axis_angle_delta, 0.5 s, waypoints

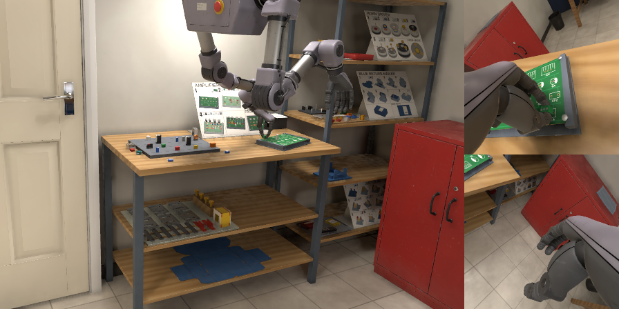R 313 -288 283, -21 -5 -98, 98 0 -21, 60, tips 15 9 125, 24 84 126, 5 84 125, -14 85 122, -36 84 110. L 508 203 46, 1 -2 -100, -46 89 -3, 0, tips 15 -36 124, 21 -56 126, 5 -45 63, -12 -42 56, -28 -40 51. Base. Camera -1194 -1232 564, 69 67 -27, 71 -70 6

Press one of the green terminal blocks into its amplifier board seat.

right position: 0.0 0.1 0.0; rotation: 0.63 -0.78 0.03 0.1; gripper: 6.0; thumb: 0.0 0.0 0.0; index: 0.0 0.0 0.0; middle: 0.0 -0.1 0.0; ring: 0.0 0.1 0.0; little: 0.0 0.0 0.0
left position: -0.2 0.0 -0.6; thumb: 0.5 -1.9 -0.7; index: -0.2 2.0 -0.9; middle: 0.0 0.0 0.0; ring: 0.0 0.0 0.0; little: 0.0 0.0 0.0
base: 0.0 0.0 0.0
